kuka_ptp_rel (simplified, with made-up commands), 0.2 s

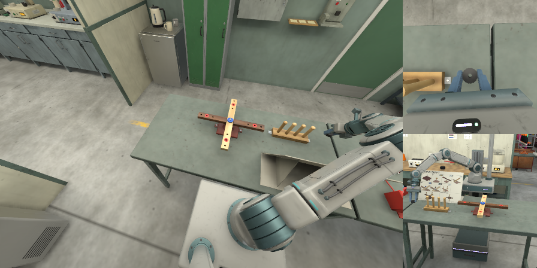R joints 50 61 15 62 7 41 -54, 641 -444 80, 42 3 -91, 7 -100 0, 34. Torso joints 587. Base. Camera -7 169 728, 55 15 -82, 27 -96 0

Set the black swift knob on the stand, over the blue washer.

PTP_REL {A1 1.04, A2 -2.64, A3 2.84, A4 0.22, A5 -0.83, A6 5.23, A7 -5.74}
GRIP(0.0)
